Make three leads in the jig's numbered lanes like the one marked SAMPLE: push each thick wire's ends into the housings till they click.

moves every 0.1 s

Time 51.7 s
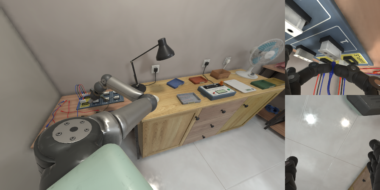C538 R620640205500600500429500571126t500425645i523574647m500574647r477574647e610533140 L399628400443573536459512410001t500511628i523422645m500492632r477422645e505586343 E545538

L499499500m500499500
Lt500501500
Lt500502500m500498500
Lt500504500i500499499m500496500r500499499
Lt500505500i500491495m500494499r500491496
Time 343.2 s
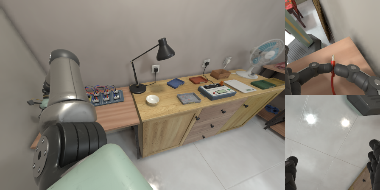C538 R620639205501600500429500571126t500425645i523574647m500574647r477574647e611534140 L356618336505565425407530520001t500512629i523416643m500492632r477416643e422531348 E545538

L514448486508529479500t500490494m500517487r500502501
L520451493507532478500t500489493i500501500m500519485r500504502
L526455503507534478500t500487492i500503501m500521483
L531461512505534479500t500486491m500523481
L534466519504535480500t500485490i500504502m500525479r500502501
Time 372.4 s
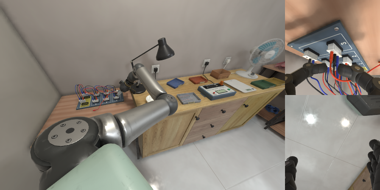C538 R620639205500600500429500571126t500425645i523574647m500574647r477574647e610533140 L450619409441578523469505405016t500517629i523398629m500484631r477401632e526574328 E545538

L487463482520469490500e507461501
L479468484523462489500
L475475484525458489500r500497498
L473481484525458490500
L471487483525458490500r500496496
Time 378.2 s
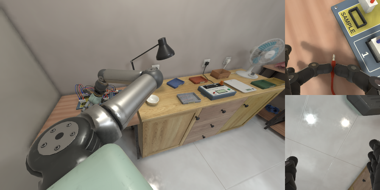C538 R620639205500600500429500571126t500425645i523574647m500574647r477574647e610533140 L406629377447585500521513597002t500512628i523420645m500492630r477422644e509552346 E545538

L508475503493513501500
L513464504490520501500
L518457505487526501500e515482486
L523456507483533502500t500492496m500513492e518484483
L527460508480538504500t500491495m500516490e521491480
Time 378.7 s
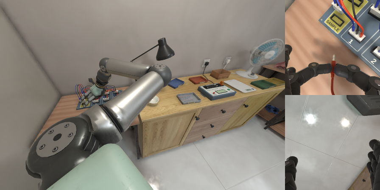C538 R620639205500600500429500571126t500425645i523574647m500574647r477574647e610533140 L414610380446584505558533574002t500512628i523421645m500492630r477422645e517546340 E545538

L529467509478541505500t500489493m500518488e520498480
L531473510477542505500t500487492m500520486e518500481
L531477512476543506500t500486491m500522484e516501482
L531479513476543507500t500484489m500524481e516501482
L531481516476542508500m500525481
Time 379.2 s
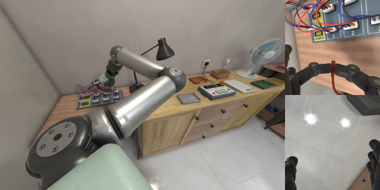C538 R620639205500600500429500571126t500425645i523574647m500574647r477574647e610533140 L430596386444582512583556503002t500511629i523421645m500492631r477422645e527545329 E545538

L531482519476542508500t500487492i500501500m500521486r500501501
L530485524476541509500m500521485
L529488529476541510500t500485490m500523482
L526492534477539510500t500484489i500501500m500525480
L523497539477539510500
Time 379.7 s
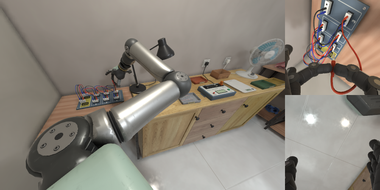C538 R620640205500600500429500571126t500425645i523574647m500574647r477574647e610533140 L448588401442579521535547419001t500511629i523422645m500492631r477423645e529548327 E545538

L515507543478536511500r500499500
L507518546480534511500
L497529547483529510500
L490538544485525508500e476519526
L489548536488520506500e478522521
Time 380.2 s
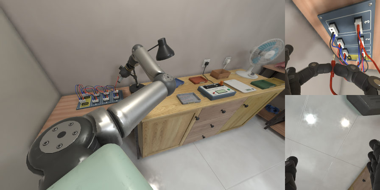C538 R620640205500600500429500571126t500425645i523574647m500574647r477574647e610533140 L452599425441576526475514404001t500511629i523423645m500492631r477422645e519556338 E545538

L489552527491516505500
L484548515495511504500
L478538506498505502500
L476523501500502500500
L478510500t500487491i500501500m500522484r500501500
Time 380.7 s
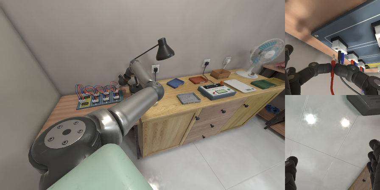C538 R620639205500600500429500571126t500425645i523574647m500574647r477574647e610533140 L443621433441575529458502409001t500511629i523423645m500492631r477422645e511569343 E545538

L486502500t500490494i500503501m500516489r500502501
Lt500492495i500501501m500514491
Lr500501500
Li500499500r500500499
hold
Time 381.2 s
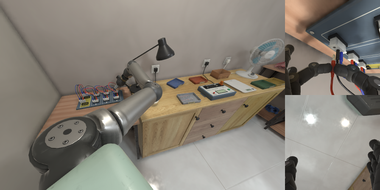C538 R620639205500600500429500571126t500425645i523574647m500574647r477574647e610533140 L439622433441575529458503409001t500511629i523424646m500492631r477424646e510570344 E545538

L499500499
hold
L499500498
hold
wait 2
L499503501
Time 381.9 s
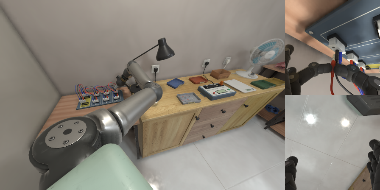C538 R620639205500600500429500571126t500425645i523574647m500574647r477574647e610533140 L439622433441575529458503409001t500511629i523424646m500492631r477424645e510570344 E545538

L499507501500500501500
L498509501
L499510500
L499509500
L499507500
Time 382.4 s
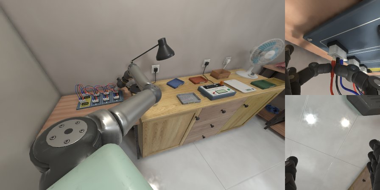C538 R620639205500600500429500571126t500425645i523574647m500574647r477574647e610533140 L439627434440575529458502409001t500511629i523424646m500492631r477424645e510573344 E545538

L499506499t500491495i500499499m500515491r500499500
L499506499t500490494m500517489
L499506500t500488492m500520486
L499506500t500487491m500522484
Lt500485490m500524482
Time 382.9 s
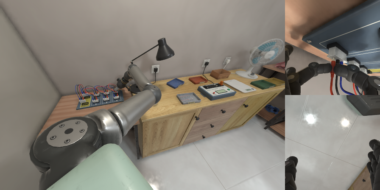C538 R620640205500600500429500571126t500425645i523574647m500574647r477574647e610533140 L439628434440575530458502409001t500511629i523423645m500492631r477422645e509573345 E545538

Lt500484489m500526480
Lt500488492m500520486
L499501500t500496498m500508496
L499500500t500501500m500501500
L499499500m500499500
Lt500501500
L499496499499500499500t500501500m500499500
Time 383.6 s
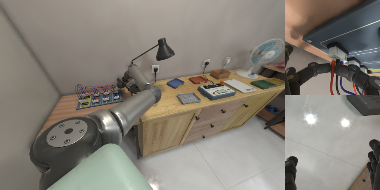C538 R620639205500600500429500571126t500425645i523574647m500574647r477574647e610533140 L439628434441575529458502409004t500512629i523423645m500491632r477422645e509573344 E545538

L498492500498500498500t500503500i500498499m500497500r500498499
L497490500498500498500t500505500i500491495m500494499r500491495
L497491500498500498500i500486493m500495499r500483491
L498494500498500499500i500482490m500497499r500483490
Lt500500499r500487492
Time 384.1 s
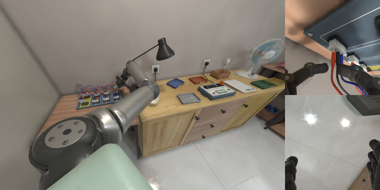C538 R620639205500600500429500571126t500425645i523574647m500574647r477574647e610533140 L438624434443578526458500409014t500517629i523409638m500485631r477408637e507569347 E545538

Lt500499500i500490492r500491493
Lt500497500i500493494m500502500r500493494
Lt500495500m500505500
Lt500495500i500496496m500505500
Lt500496500m500505500
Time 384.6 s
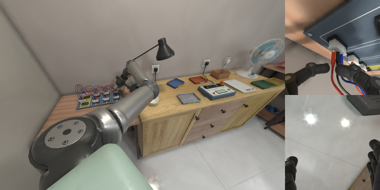C538 R620639205500600500429500571126t500425645i523574647m500574647r477574647e610533140 L438624434443578526458500409006t500513629i523398630m500489631r477398630e507569347 E545538

Lt500496500m500505500
Lt500496500m500505500
Lt500499500m500505500
L500502499t500497498i500501502m500507496r500502502
L500504499t500496497i500503503r500504503
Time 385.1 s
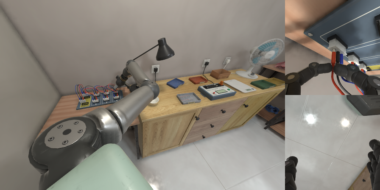C538 R620639205500600500429500571126t500425645i523574647m500574647r477574647e610533140 L439624434443578526458500409001t500511630i523398629m500492632r477398629e507569347 E545538

L500506499i500504503m500507496r500505504
L501507499i500505504r500504503
L500509499r500502502
L499510499
L498511500
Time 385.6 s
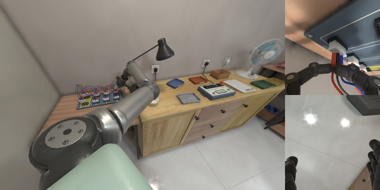C538 R620640205500600500429500571126t500425645i523574647m500574647r477574647e610533141 L439624434442577527458500409001t500511629i523403634m500492630r477403634e507570347 E545538

L498513500
L497513500
hold
L497511500
hold
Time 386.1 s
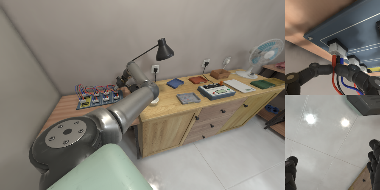C538 R620640205500600500429500571126t500425645i523574647m500574647r477574647e610533141 L439626435442577527458500409001t500512629i523403634m500494628r477403634e506570348 E545538

hold
L497511499e500501500
L497512499
hold
hold
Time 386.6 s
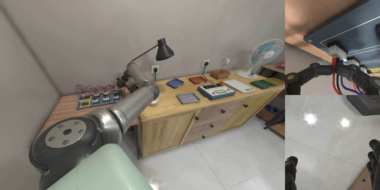C538 R619640205500600500429500571126t500425645i523574647m500574647r477574647e610533141 L439627435443577527458500409001t500513630i523403634m500495627r477403634e507570347 E545538

hold
Li500501501r500501501
L496506500t500493497i500502501
L498502500t500495497i500499500m500500503r500500499
L500498499t500498498i500496497m500496504r500496497
L500498500t500503499i500494495m500489505r500494494
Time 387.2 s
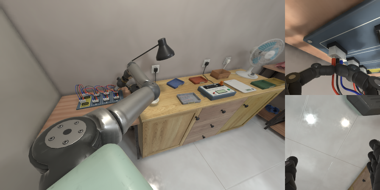C538 R620640205500600500429500571126t500425645i523574647m500574647r477574647e610533140 L440627434443578526458500409000t500512630i523402633m500497626r477403634e508570346 E545538

Lt500505500i500496496m500487505r500494495
Lt500505500m500487504
L498499499i500497498m500494502
Lm500499500
Li500496496
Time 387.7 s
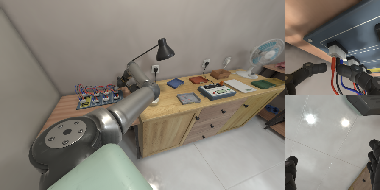C538 R620640205500600500429500571126t500425645i523574647m500574647r477574647e610533140 L440627434443578526458500409015t500517629i523400631m500484631r477397629e508570346 E545538

hold
Li500498498
hold
hold
L498497500500498500500
L497494500500496500500
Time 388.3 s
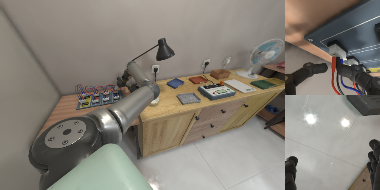C538 R620640205500600500429500571126t500425645i523574647m500574647r477574647e610533140 L440626434442578526459500409015t500517629i523397629m500484631r477397629e507569346 E545538

L495494500500496500500
L495496501
L496498500500499500500
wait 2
Lt500498500m500502500
Lt500495500m500505500
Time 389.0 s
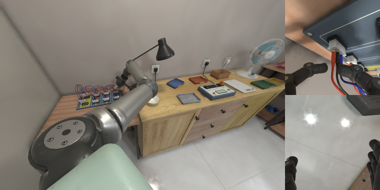C538 R620640205500600500429500571126t500425645i523574647m500574647r477574647e610533140 L438624434441578523463500407013t500516629i523397629m500485631r477397629e505567348 E545538

Lm500505500
Lt500496500m500505500
Lt500496500m500505500
Lt500496500m500505500
Lt500495499m500506499
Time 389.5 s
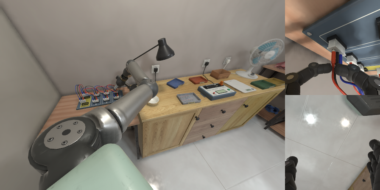C538 R620640205500600500429500571126t500425645i523574647m500574647r477574647e610533140 L438624434441577523463500407002t500512630i523397629m500492631r477397629e505567348 E545538

Lt500500499m500506499
Lt500496497i500501501m500506496r500501501
Lt500490493i500505504m500515490r500505504
Lt500488493i500506505m500516489r500506505
Lt500488493i500506505m500516489r500506505
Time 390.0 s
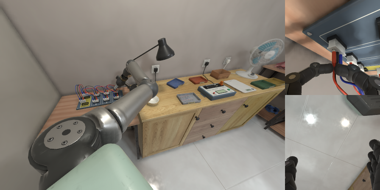C538 R620640205500600500429500571126t500425645i523574647m500574647r477574647e610533140 L438624434441578523463500407000t500512630i523402633m500494631r477402633e505567348 E545538

Lt500488492i500506505m500517488r500506505
L499502500t500487492i500506505m500518487r500506505
L499503500t500487491i500507505r500507505
L499505500t500486491m500519486r500504503
L499507500
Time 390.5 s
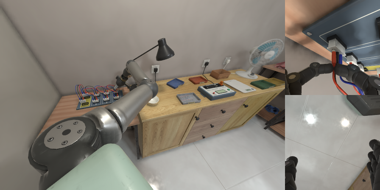C538 R620640205500600500429500571126t500425645i523574647m500574647r477574647e610533140 L438624434441577524463500407000t500512629i523410639m500494631r477409639e505568348 E545538

L499509500t500485490i500504502m500521484r500501501
L499511500
L499512500i500505503m500522484r500500499
Lt500484489i500505503m500522483
L499513500499500499500
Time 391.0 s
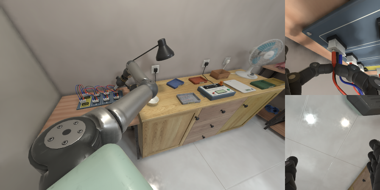C538 R620640205500600501429500571126t500425645i523574647m500574647r477574647e610533141 L438625435441577524463500407000t500512629i523417643m500494630r477413641e505568349 E545538

Lt500483489i500503502m500524482r500498499
hold
L500512501
hold
hold
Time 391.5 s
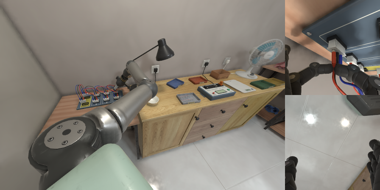C538 R620640205500600501429500571126t500425645i523574647m500574647r477574647e610533141 L438625435441577524463500407000t500512629i523419644m500494630r477411640e505568349 E545538

L500509500t500483489m500524482r500501500
L500507500
L500504500
L500502500
L501501500
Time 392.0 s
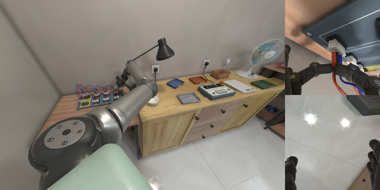C538 R620640205500600500429500571126t500425645i523574647m500574647r477574647e610533140 L438624434441578523463500407000t500512630i523419644m500494631r477417644e505567348 E545538

L503500500
hold
hold
L500502499
L500504499t500483487m500525480r500494496
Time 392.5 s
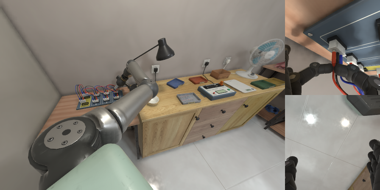C538 R620640205500600500429500571126t500425645i523574647m500574647r477574647e610533140 L439624434441577523463500407000t500511630i523419644m500494631r477417644e506567348 E545538

L500506500
L501508500
L501509500
L501511500
L500512499
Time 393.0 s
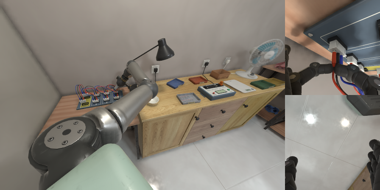C538 R620640205500600500429500571126t500425645i523574647m500574647r477574647e610533141 L439625435441577524463500407000t500511629i523419644m500494630r477416643e505568349 E545538

L500512499
hold
hold
L500513499
L500515499
hold
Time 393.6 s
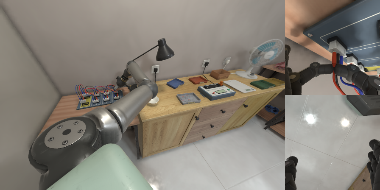C538 R620640205500600501429500571126t500425645i523574647m500574647r477574647e610533141 L438625435441577524463500407000t500511629i523419644m500495629r477416643e505569349 E545538

Lt500483489m500523484
hold
hold
L502504499t500486492i500498498m500520488r500497498
L501500499t500492496i500490494m500511495r500489492
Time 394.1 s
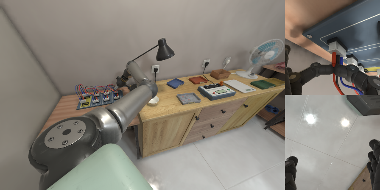C538 R620640205500600500429500571126t500425645i523574647m500574647r477574647e610533140 L438626435441577523463500407000t500510629i523418643m500495629r477416643e505568348 E545538

L500499499t500502500i500484489m500496501r500483487
Lt500506501i500482488m500490502r500485489
Lt500506500m500489502
Lt500506499i500493494m500491501
Lt500503499i500497497m500497500
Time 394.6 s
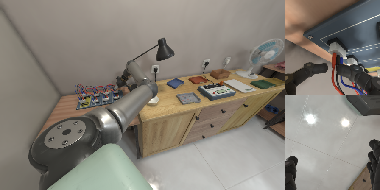C538 R620640205500600500429500571126t500425645i523574647m500574647r477574647e610533140 L439626434441578523463500407015t500517629i523399630m500484631r477402634e505568348 E545538

Lt500501500r500496496
L500499499t500499500m500501500
L501498499m500501500
L500498499r500495495
hold
L499499499
hold
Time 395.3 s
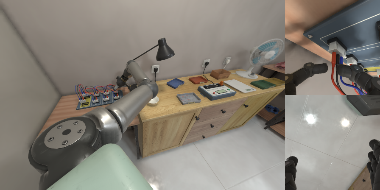C538 R620640205500600500429500571126t500425645i523574647m500574647r477574647e610533140 L439625434441578523463500407013t500516629i523398629m500485630r477402633e506568348 E545538

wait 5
Lt500497500m500503500
Lt500496500m500505500
Lt500496500m500505500
Lt500496500m500505500
Lt500497500m500505500
Lt500497500m500505500
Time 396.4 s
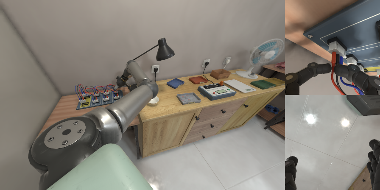C538 R620640205500600500429500571126t500425645i523574647m500574647r477574647e610533140 L439625434441578523463500407002t500511629i523398629m500492631r477402633e506568348 E545538

Lt500496500m500505500
Lt500501500m500501500
Lt500497498i500502502m500506496r500497497
Li500503503m500507496r500498498
Lt500496498i500504504r500499499
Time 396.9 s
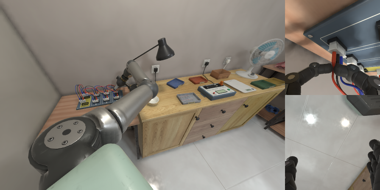C538 R620640205500600500429500571126t500425645i523574647m500574647r477574647e610533140 L439625434441578523463500407000t500511629i523399630m500493631r477403634e506568348 E545538

Li500506505r500499499
L500501500t500496498m500507496r500499500
L500503500t500495497i500504503m500508495r500501500
L499505499i500505503m500509495r500501500
L499507499t500494497i500505504r500503502
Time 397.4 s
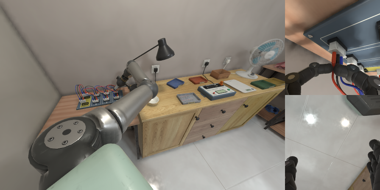C538 R620640205500600500429500571126t500425645i523574647m500574647r477574647e610533140 L439625434441577523463500407000t500511629i523406636m500493631r477406636e505568348 E545538

L500509500i500505503m500511494r500506504
L500510500i500504502
L499511500t500493496i500501500m500512493
L499512500i500501500m500513492r500501501
Lt500492496
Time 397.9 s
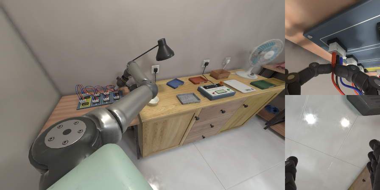C538 R620640205500600501429500571126t500425645i523574647m500574647r477574647e610533141 L439626435441577524463500407000t500511628i523411639m500493630r477411639e505569349 E545538

L500512500m500514492
Lt500491496m500515492r500501500
hold
Lt500490495i500501501m500516490r500501501
L500509500t500491496i500499500m500515492r500499500
L500505500t500495499i500494496m500508496r500494496
L501503500t500501501i500488491m500498500r500490492
L502502499t500506501i500487490m500491500r500489492
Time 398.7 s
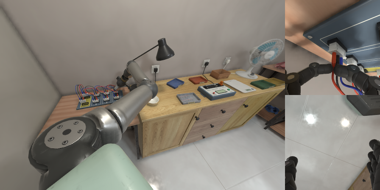C538 R620640205500600500429500571126t500425645i523574647m500574647r477574647e610533141 L439626434441577523463500407000t500511628i523407636m500493630r477407637e505568348 E545538

L509501499t500507501m500490500r500490492
L518496499t500507501i500496497m500492501
L524486494500499500500t500503501i500498499m500497501e514487492
L527478485500497500500t500501500r500498498
L525472475500494500500m500501500
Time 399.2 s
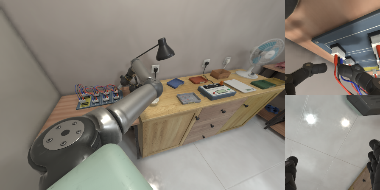C538 R620639205500600500429500571126t500425645i523574647m500574647r477574647e610533140 L449621431441578522464500407016t500518629i523397629m500484631r477399631e512564344 E545538

L519468465500491500500
L513469461500490500500e526479480
L509474463500490500500e523475480
L507479470500492500500e516475482
L504485479499494500500e511481489
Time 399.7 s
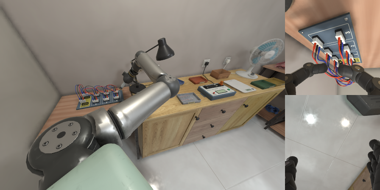C538 R620640205500600500429500571126t500425645i523574647m500574647r477574647e610533140 L457606413438578513480501402016t500518629i523397629m500484631r477399631e524554333 E545538

L502491487
L500497495
L499499499500499500500
hold
hold
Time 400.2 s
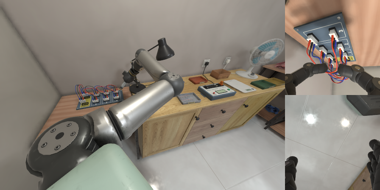C538 R620640205500600500429500571126t500425645i523574647m500574647r477574647e610533140 L458604410438577511483500401016t500518629i523397629m500484631r477399631e526551331 E545538

hold
hold
hold
hold
hold
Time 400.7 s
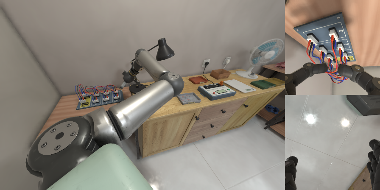C538 R620640205500600500429500571126t500425645i523574647m500574647r477574647e610533140 L458604410438577511483500401016t500518629i523397629m500484631r477399631e526551331 E545538

hold
hold
hold
hold
hold
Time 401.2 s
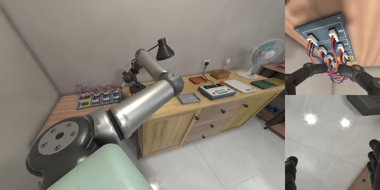C538 R620640205500600500429500571126t500425645i523574647m500574647r477574647e610533140 L458604410438577511483500401016t500518629i523397629m500484631r477399631e526551331 E545538

done
